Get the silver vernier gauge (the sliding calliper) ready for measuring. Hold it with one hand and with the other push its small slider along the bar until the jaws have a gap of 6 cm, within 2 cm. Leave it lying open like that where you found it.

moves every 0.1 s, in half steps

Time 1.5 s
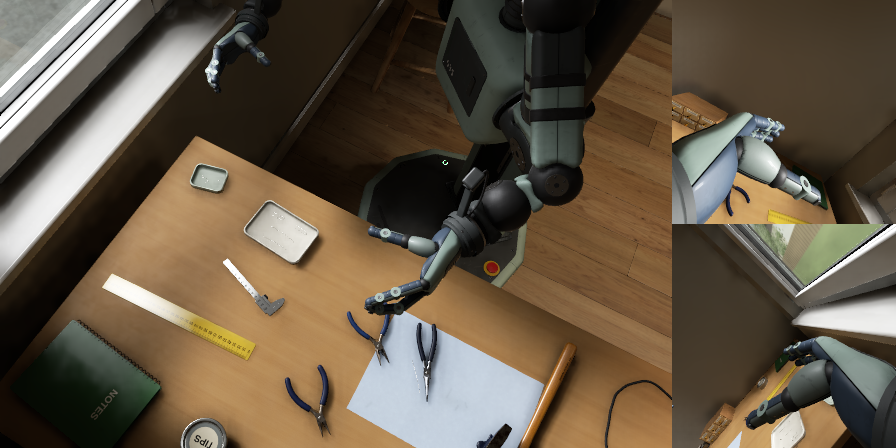C565 R464708424533491406407513465081t513490603i518589604m503590605r489590602e509685529 L518678316401514506505495600080t513510603i518411604m503411605r489410602e574631389

R503498499 L503500499
Rm500499500
Ri498500500m500484499r500491501
Ri496500500m500463488r500464495
Ri496500500m501453468r502446473
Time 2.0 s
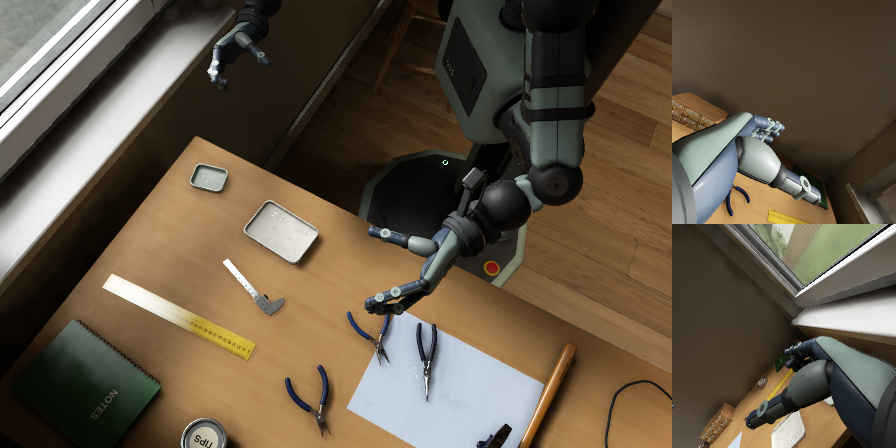C565 R464708424533490406407513465074t513490603i515589604m503563600r489567602e509685529 L518678316401514506505495600080t513510603i518411604m503411605r489410602e574631389

Ri497500500m502464463r502456456
Rm502483472r502479460
hold
Rm500498494
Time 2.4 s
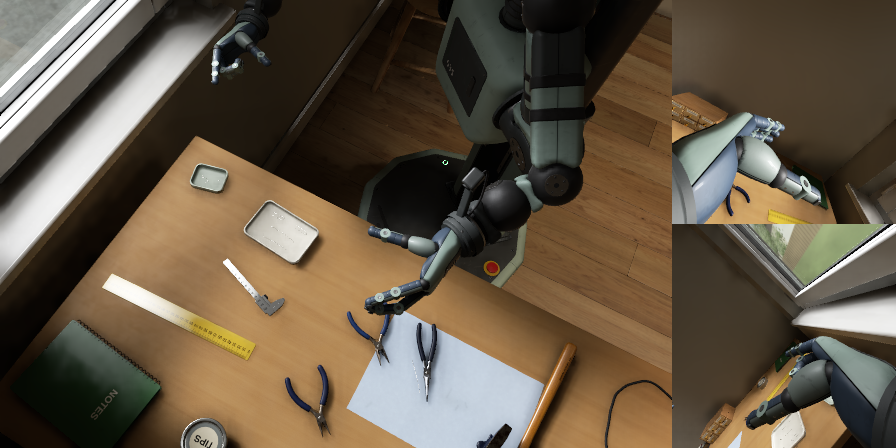C565 R464708424533490406407513465061t513490603i513589604m505537566r491534558e509685529 L518678316401514506505495600080t513510603i518411604m503411605r489410602e574631389

Rm500500496r500500497
Lm500501500
Li498500500m500516499r500509501
Li496500500m500537488r500536496
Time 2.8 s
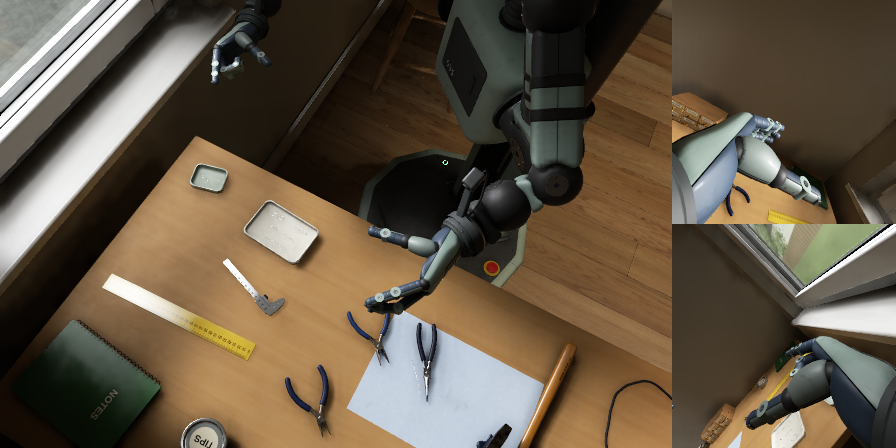C565 R464708424533490406407513465061t513489603i513589604m505537563r491534556e509685529 L518678316401514506505495600080t513510603i517411604m503420605r489415603e574631389

Li496500500m501547468r502554473
Li497500500m502536463r502545457
Lm501517472r502522461
hold
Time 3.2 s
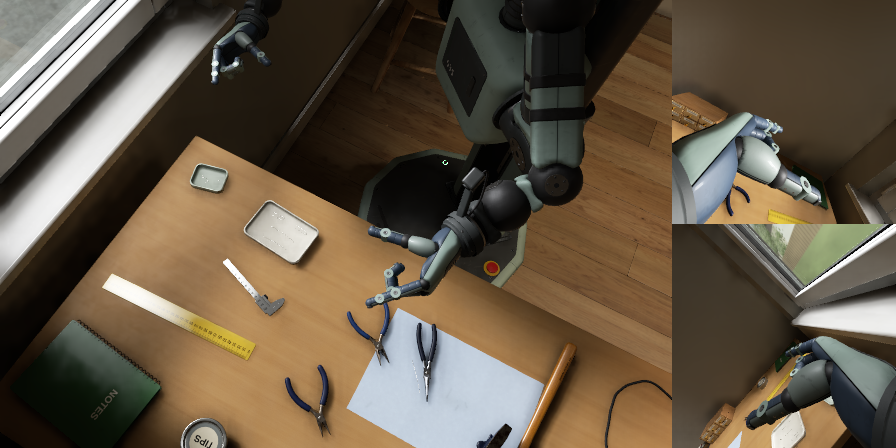C565 R464708424533490406407513465061t513489603i513589604m505537563r491534556e509685529 L518678316401514506505495600061t513510603i513411604m505463567r491467562e574631389

Lm500502494
Lm500500496r500499496
R503504499 L503504499
R503518499e498520499 L503518499e497518501
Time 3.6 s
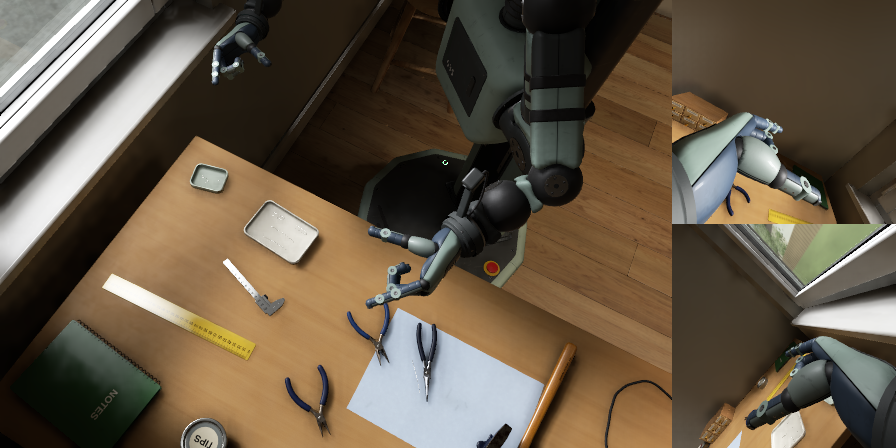C565 R464709424534490406407513465061t513489603i513589604m505537563r491534556e509685529 L518679316401514506505495600061t513511603i513411604m505463563r491466556e574631388

R501534498e498536499 L503534499e497536501
R500546500e497546498 L503546499e496544495
R502548501e495544497 L503550499e497542491
R503546499e497544498 L503546499e497542493
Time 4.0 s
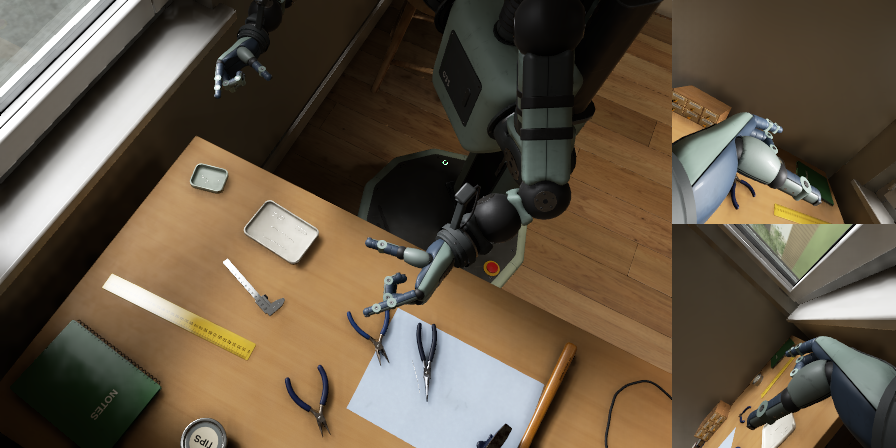C565 R464719424534490406407513465061t513489603i513589604m505537563r491534556e508693528 L518689316401514506505495600061t513511603i513411604m505463563r491466556e574639387

R503540499e498542499 L503540499e498542499
R503532499e500538500 L503532499e498542506
R503520499e502528501 L503520499e498538513
hold
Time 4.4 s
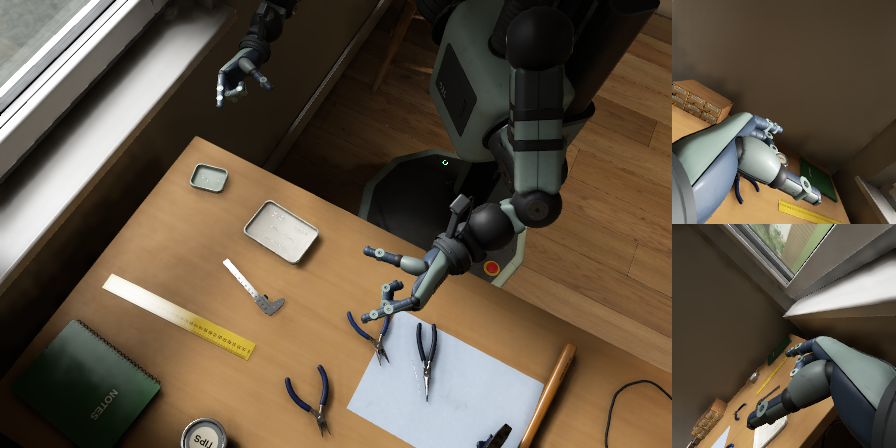C565 R464725424534490406407513465061t513489603i513589604m505537563r491534556e508701528 L518695316401514506505495600061t513511603i513411604m505463563r491466556e574648388

R502498501
hold
hold
hold
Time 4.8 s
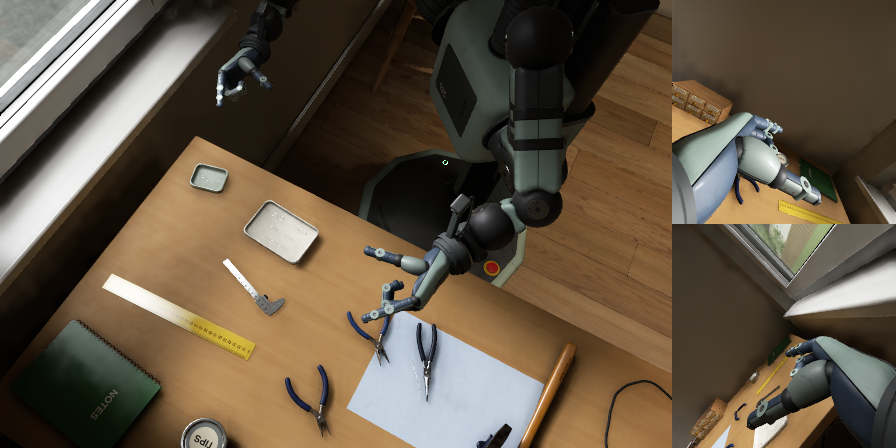C565 R464725424534490406407513465061t513489603i513589604m505537563r491534556e509702529 L518695316401514506505495600061t513511603i513411604m505463563r491466556e574648389

R501502491503498502500t500503501i500497501 L497506501499502497500t500497501i500503501
R500504478507498507500t500507501i500494501 L492514502496506495500t500493501i500506501e477506487
R497510459514496512500t500509499i500491498 L482528502492512490500t500491499i500509498e461510475
R494518442520494516500t500510494i500490493 L473540503490516483500t500490494i500510493
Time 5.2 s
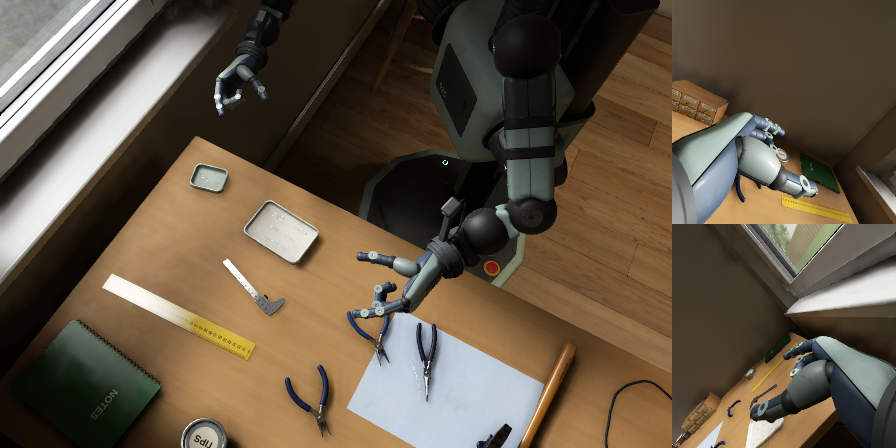C565 R463727418536499407407510464049t513498604i513580604m505537563r491534556e506700524 L515699317403520511511498599048t513502604i513420604m505463563r491466556e570649386

R493520429527492521500t500511489i500490489 L466550503486518478500t500489489i500510489
R495520423529490525500t500511488i500491489 L462556505485522475500t500489488i500509489
R494520421529490525500t500510491i500491493 L458558508485524473500t500490491i500509493
R493522419527492524500t501510495i501490496 L457558509484524474500t501490495i501510496
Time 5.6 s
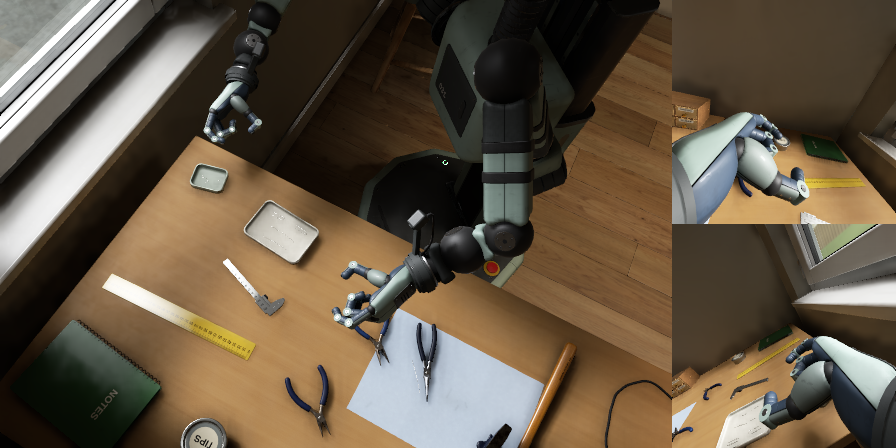C565 R461733402540526412409502459029t513511591i513568592m505537563r491534556e501694509 L506712319411540523528505596028t513489591i513432592m505463563r491466556e563652379

R491520418527492524500t501506499i500499499 L455558508484522474500t500499500i500502500r500500499
R493520419529490525500t500509498i501490497m500500498r500500498 L457558506484522474500t500490498i501510497m501500498r500500498
R494520421529490525500t500501500i500498500m500499500r501500500 L457556509484524474500t500498500i500502500m501500500r501500500
R494520421527492524500t500501500i500496501m500499500 L457556509484522474500t500497499i500502500
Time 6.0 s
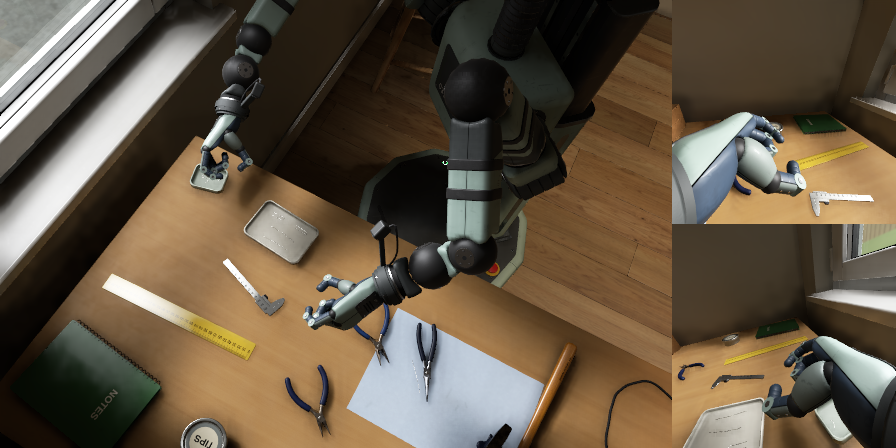C565 R459738385540551423413495452018t514518590i514560591m505536562r492534555e498689489 L497726320426559532545509589018t513482590i514440591m506463562r492466555e554658375

R493522419527492524500i500500501m500500501r500500501 L455558508484522474500i500502500
R491524421529490525500t500502499i501495499 L453558511485522473500t501492498i502511497m500500498r500500498
R493526422529490525500t501511497i502488495m500500498r500500498 L456558511485522473500t501500500i500499500m499500500r499500500
R495526423529492525500t500501500i500500501m500501500r500501500 L458558512484524474500t500501500i499496501
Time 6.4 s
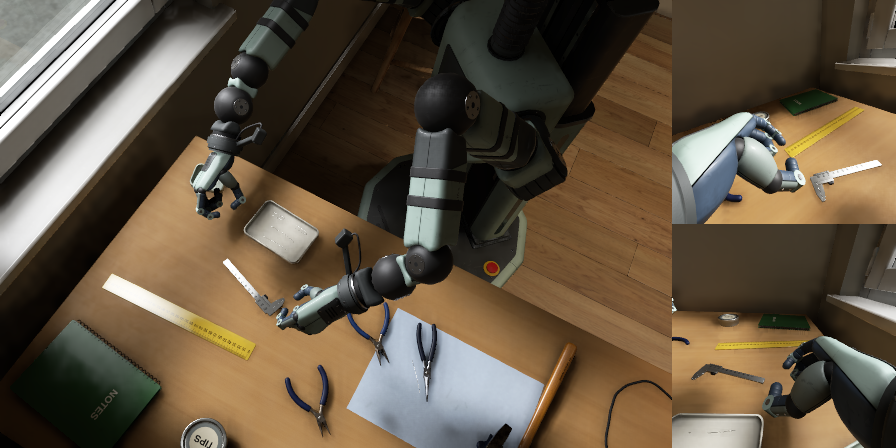C565 R456744368533572439418491444010t514522589i515553589m505536561r492534555e501689467 L487739322446576535561508578014t514480590i515443590m505463561r492466555e545665375

R497532423529492525500i499505502m500500501r500500501 L458560515484524474500m500500501
R501536428526492523500m500500501r500500501 L461560514484522477500
R503538443517494514500 L469552513489514485500
R506536460507498507500i500501500 L478542514496506492500
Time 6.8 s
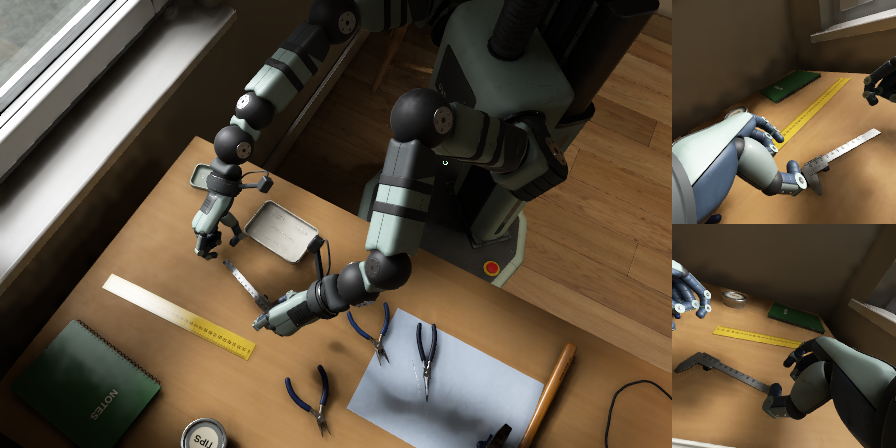C565 R456753354526585454422490438017t514519590i514560592m505536562r492534556e506698447 L480752325462586534573505569019t514482590i514439591m505463562r491466555e538674375

R505526479 L488526511
R505512493 L495514507
R503504499 L501504503
hold
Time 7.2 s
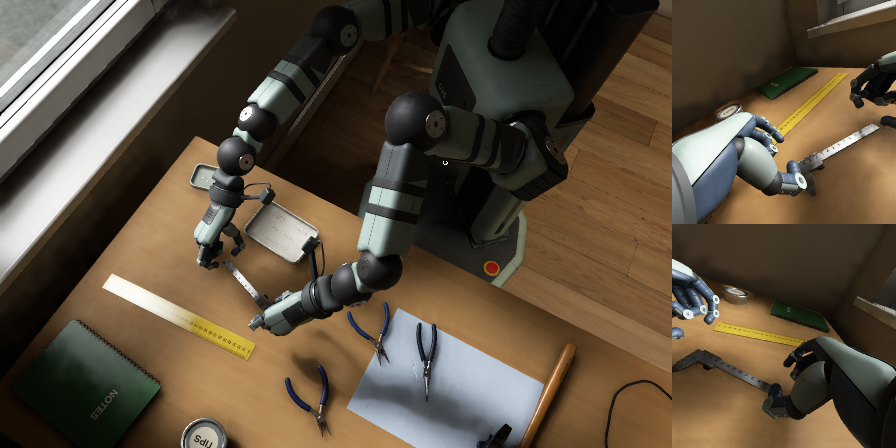C565 R456756351525585454422490438017t514519590i514561592m505536562r492534556e507702444 L478755326463586534573504569019t514482590i514439591m505463562r491466555e536676375

hold
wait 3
R503496507 L502496504
R504496508
R504496505
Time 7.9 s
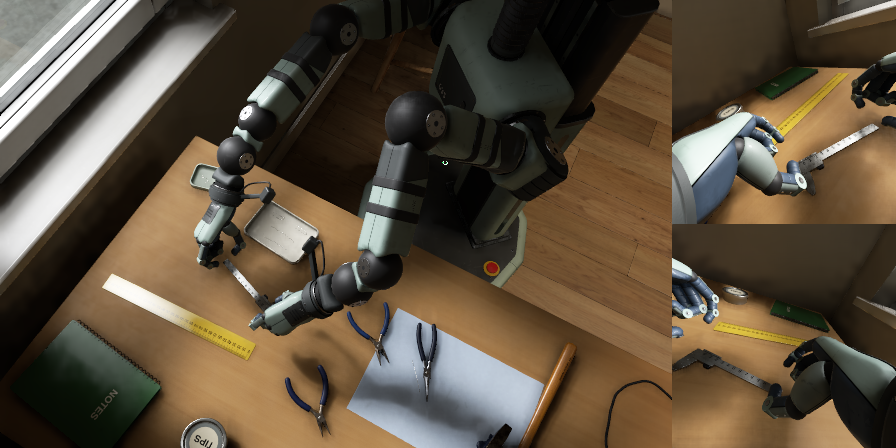C565 R456756352525585454422490439017t514519590i514561592m505536562r492534556e507701444 L479755326463586534573504569019t514482590i514439591m505463562r491466555e536676375

hold
L502498501
hold
R502502501 L499502509
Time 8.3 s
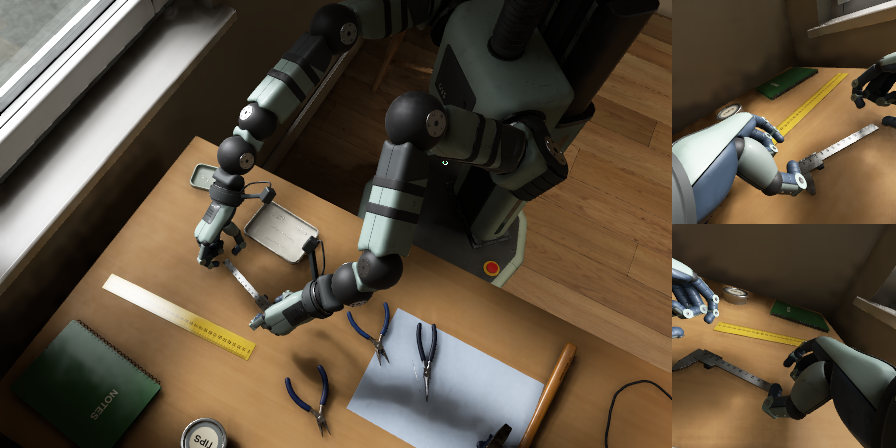C565 R456756352525585454422490439017t514519590i514561592m505536562r492534556e507701444 L479755326463586534573504569019t514482590i514439591m505463562r491466555e536676375

R501506498 L496506517
R501516498 L490518525e498502506
R501524498 L487528530e501500498
R501524498 L490530522e500502490
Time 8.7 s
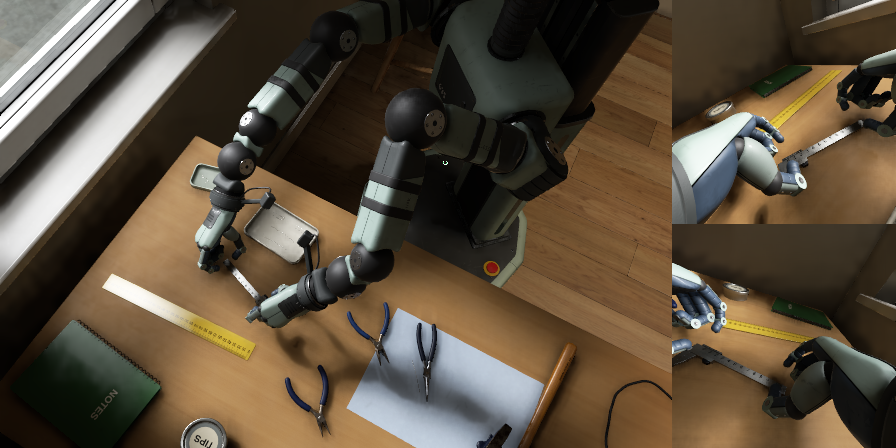C565 R456760351525585454422490439017t514519590i514561592m505536562r492534556e507705443 L476760331463586534573504569019t514482590i514439591m505463562r491466555e536676376

R502524501 L495530514e495508489
R503518502 L500526507
R502512504 L502518504
R502506504 L501508503
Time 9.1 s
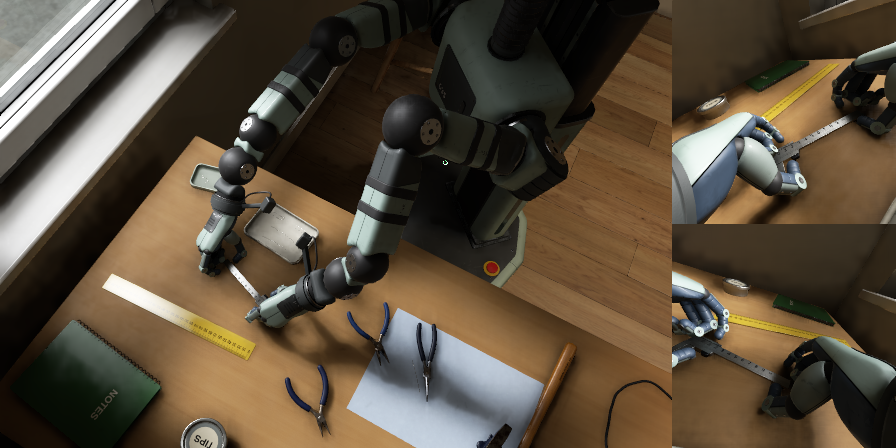C565 R456763351525585453422489439017t515519590i514561592m505536562r492534556e507707443 L476765332463586534573504569019t514482590i514439591m505463562r491466555e535677375

L501506503
R503506502
Rt499499501 Lt500500501
hold
Rt498498501
Rt498500501i500498500 Lt500499501i500501500
Rt499504501i500495500 L497500498t500496500i500505500
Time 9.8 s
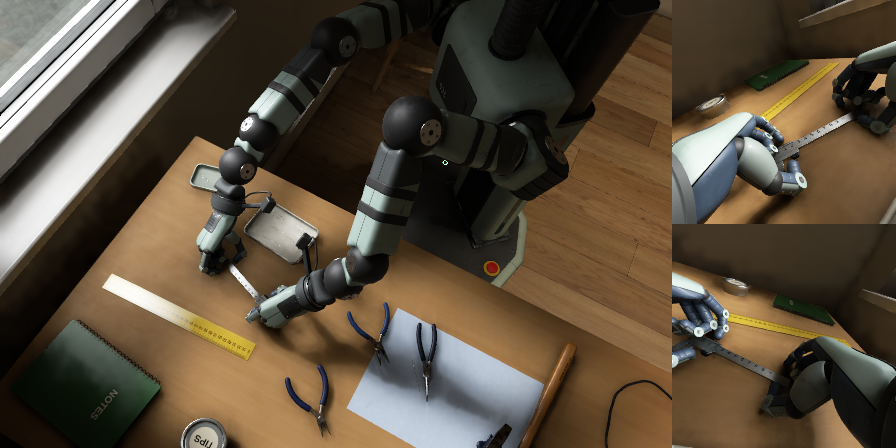C565 R456763351525585454422489439016t515519590i514560592m505536562r492534556e507708442 L476765332463586534573504569018t514482590i514439591m505463562r491466555e535678374

R502504501 L493498495t500495500
R502502501i501495500 L496498495t500496500i501505500
Rt499503500i501495500 Lt500500501i501505500
Ri501495500 Lt500503500i501505500
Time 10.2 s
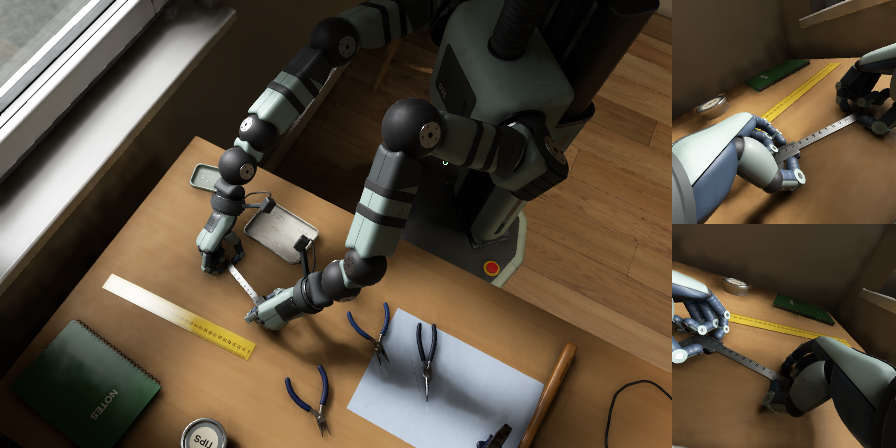C565 R456763351525585454422490439010t515523590i515554592m505536562r492534556e507708442 L475765331463586534573504569012t515478590i515445591m505463562r491466555e535678374

Rt499502500i500495500 Li500505500
Rt499503500i500495500 L501498503t499503500i500505500
R503502502i500495500 Li500505500
Rt499503501i501495500 Lt500497500i501502499
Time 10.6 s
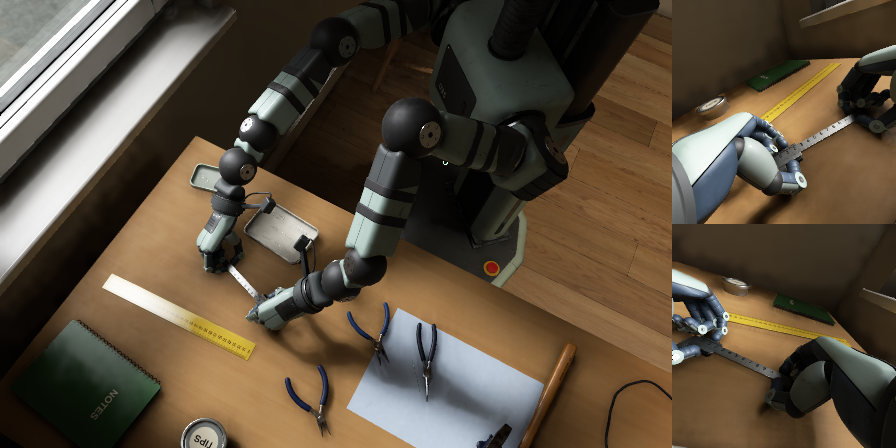C565 R456764351525585454422490439004t515526590i515548592m505536562r492534556e507708442 L475765331463586534573504569013t514482591i515450592m505463562r491466555e535678374

Rt499503501i501495500 Lt501493498i501503497m500500497r500500497
Rt499500500i500498499
Rt500503498i501496497m500500499r500500499 Lt500496498
Ri501495496m500500498r500500498 Lt501496498i501507497m500500497r500500498
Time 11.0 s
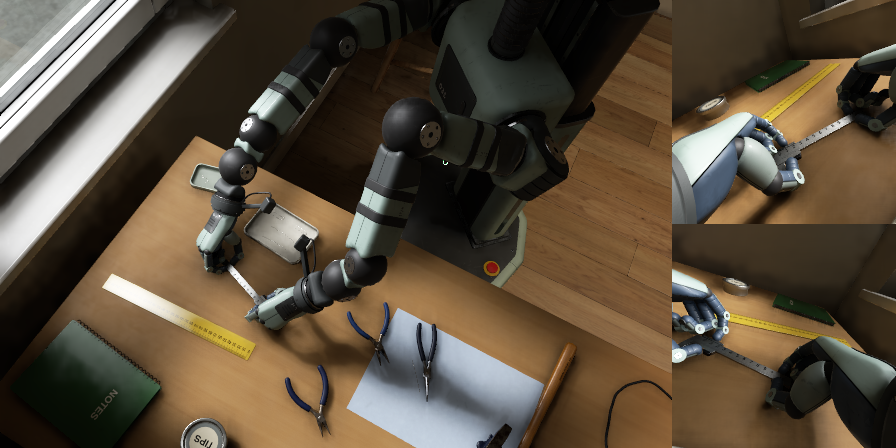C565 R456764351525585454422489439003t515526590i516547592m505536562r492534555e507708442 L475765331463586534573504569010t514478591i515447592m505463559r491466553e535678374

Rt500506498i501493497m500500497r500500497 L498498503t501495498i501509496r500500498
Ri501493497 L495498507t501494497i501510495m500500497r500500498
Rt500507497i501492496m500500497r500500498 L489498512t501493496m500500497r500500498
Rt500508497r500500498 L485500519i502511494r500499498
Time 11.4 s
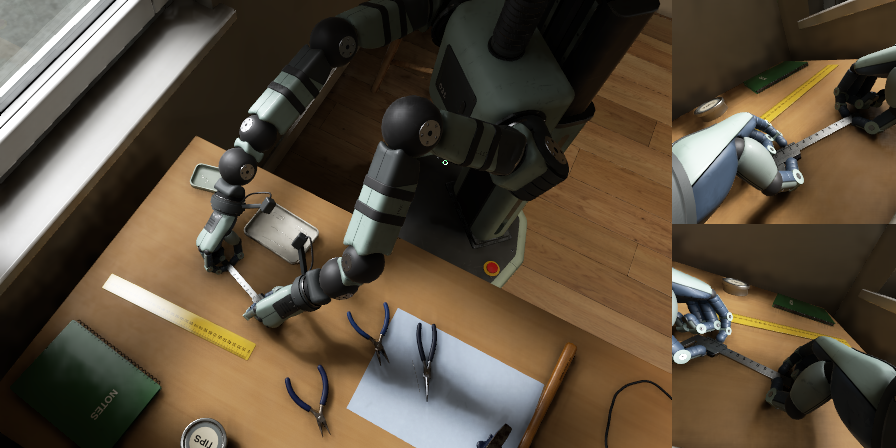C565 R456764351525585454422489439003t515526590i515546592m505536558r492534552e507708442 L473765332463586534573504568010t513478591i515447592m506463555r491466550e535678374

R503502502 L480500525m500500498r500499498e498500513
Rt501509496i502491495m500500497r500500498 L478500528m500500498r500499498e503494507
Rt501510496i502490494r500500498 L475500529e506492502
L476500527498500499500e506494499
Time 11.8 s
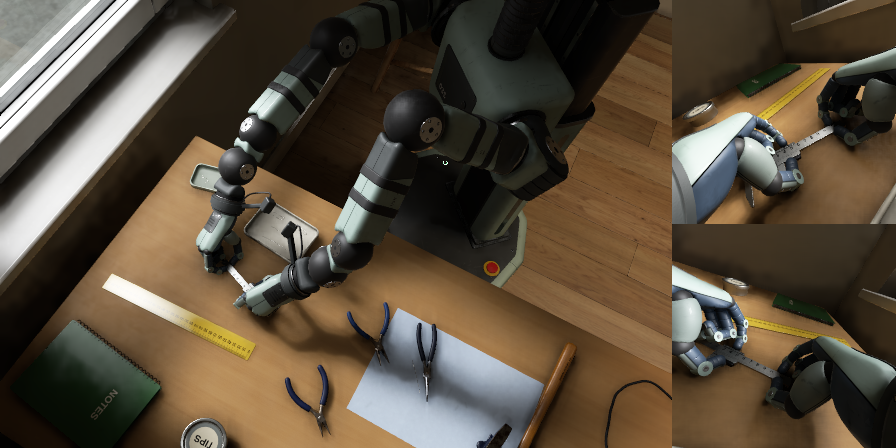C565 R455764351525585454422489439002t516527590i517546593m505537555r492534550e507708442 L468765338463586534573504568010t513478591i515447592m506463553r491465548e535677376

Rt500510495i501489493m500500498r500501498 L477500526t502493496m500499499r500499499e503496499
L482500522e500498500
L488500514e499500497
Rm500501499r500501499 L492498509e502500494
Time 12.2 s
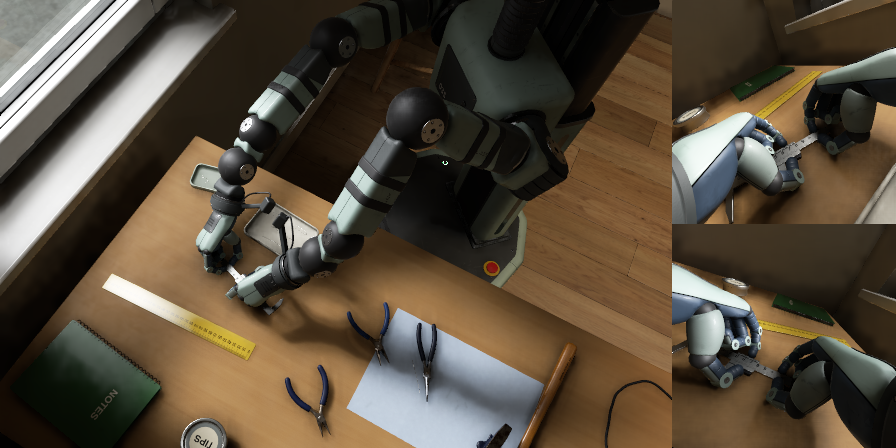C565 R455763351525585453422489439002t515527590i516547593m506537554r492535548e507708442 L465765341463587534573504568011t514478591i515447592m506462553r491464547e536675376

Le501500496
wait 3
Rt501506498i501493497 L500498500t500496498i501506497
R505500503t500501500i500499500 Lt500499500i500501500
Rt500499500i500501500 L500496500t500501500i500499500
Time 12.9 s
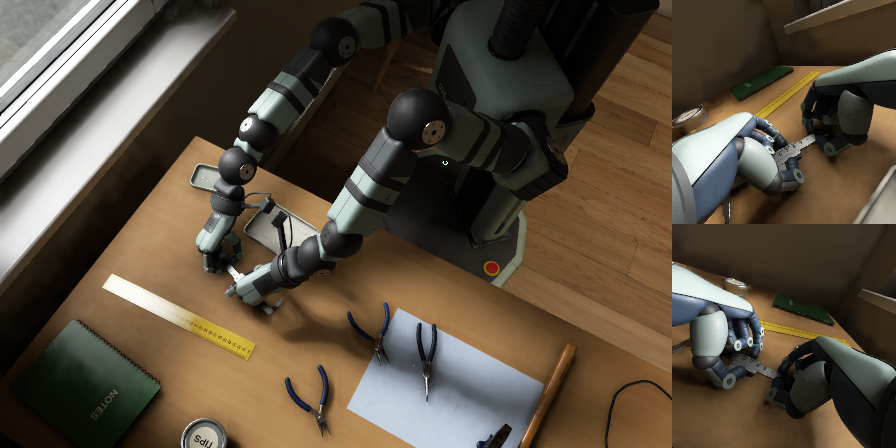C565 R455763351525585454422489439003t515527590i517547593m505538553r492536548e507708442 L465765342463586534573504568011t514478592i515447592m506462553r491464547e537675375

hold
R504498501t500498500i500501500 Lt500502500i500498500
R503496502t500497500i500502500 L502496501t500502500
R503488502t500494500i500505500 L503488502t499505500i499495500m500500501r500500501
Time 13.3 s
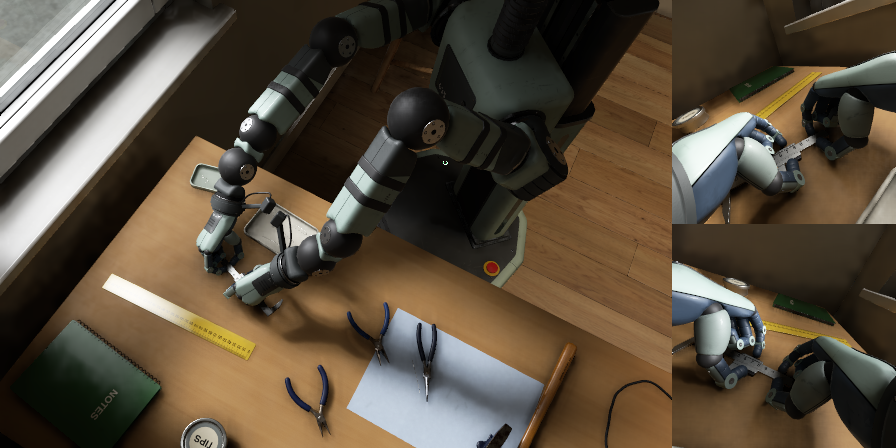C565 R456763351525585454422490438005t515526590i516548593m505538553r492536548e507707442 L464764342463586534573504568013t514480592i515446592m506462553r491464547e537675376

R502478504t499492500i498510499m500499504r500499503 L504478501t500506499i499491499m500501504r500501504
R502462511t499492501i498511499m500500505r500499504 L509462501t500504499m500500505r500502505
R502446518t499496500m500500505r500499505 L516444501t500501499m500500505r500502506
R504430529t499499500m500500505r500499505 L528430502t500499500i500499500m500500505
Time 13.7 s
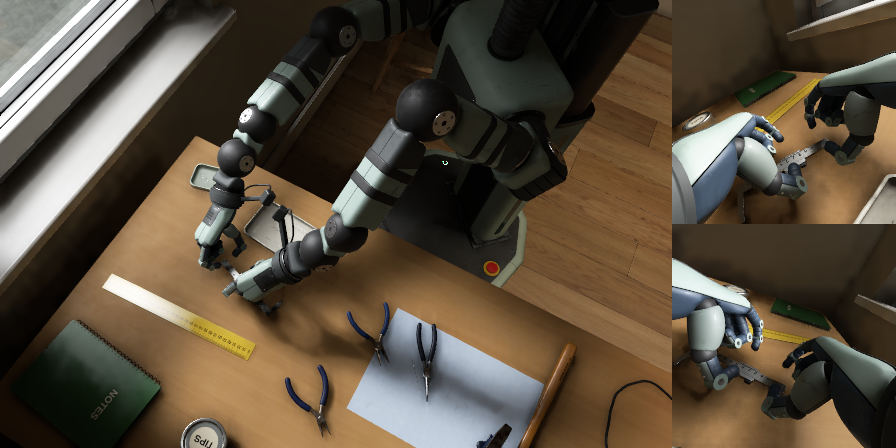C565 R456756352525585454422490439018t514517591i515559592m505537558r492534551e507701445 L466757342463586534573504568023t513485591i514437591m506463557r491466552e541670377

R507424539t500502500i500501500m500499504 L536422501m500501504r500500503
R507432539 L536432501m500501503
R506450533502500501500t500501500m500500502r500500501 L532450500m500500502
R504470522i499499500 L520470499500500500500
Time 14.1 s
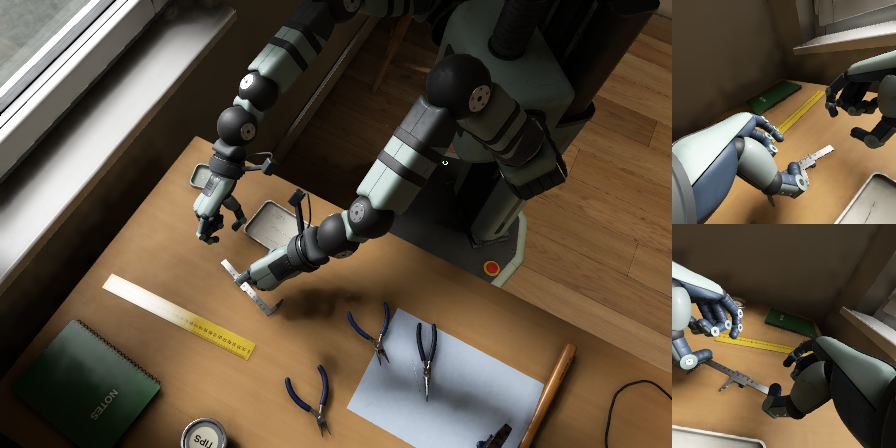C565 R457742360525585454422489439017t514519591i514560592m505536562r492534555e508688452 L473743342463586534573505568021t513484591i514437591m506464562r491466555e550661380

R501484513 L510482500
R501494506 L504492501
hold
hold
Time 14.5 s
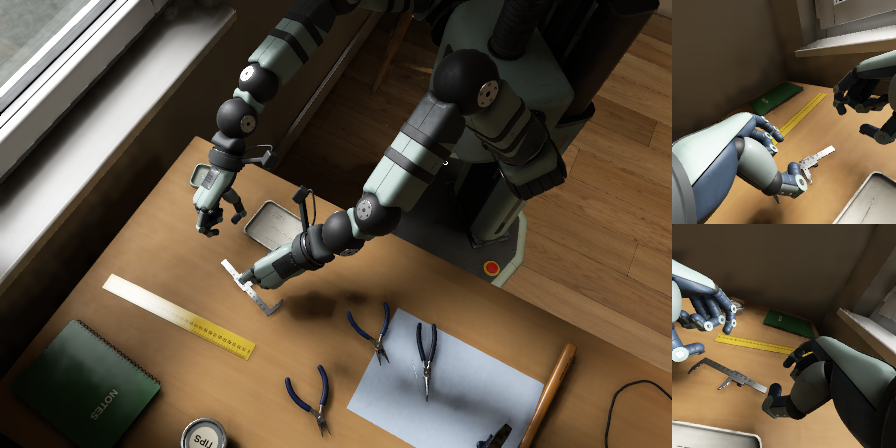C565 R457741361525585454422490439017t514519590i514559592m505537562r492534555e508686453 L474741341463586534573504568021t513484591i514438591m505463562r491466555e551660380

hold
hold
hold
hold
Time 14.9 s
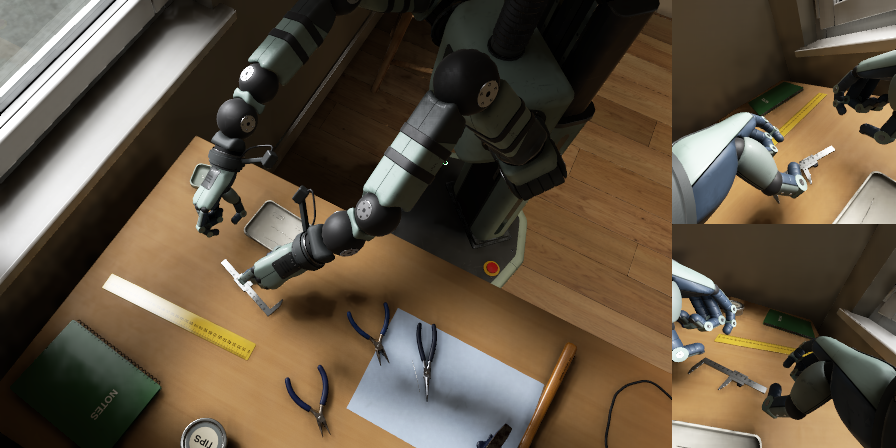C565 R457740361525585454422490439017t514519590i514559592m505537562r492534555e508686453 L474741341463586534573504568021t513484591i514438591m505463562r491466555e551660380

hold
hold
hold
hold
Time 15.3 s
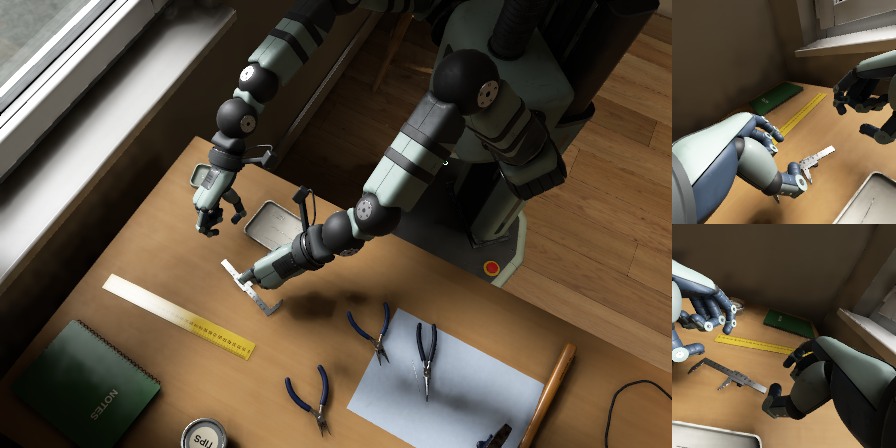C565 R457740361525585454422490439017t514519590i514559592m505537562r492534555e508686453 L474741341463586534573504568021t513484591i514438591m505463562r491466555e551660380

done
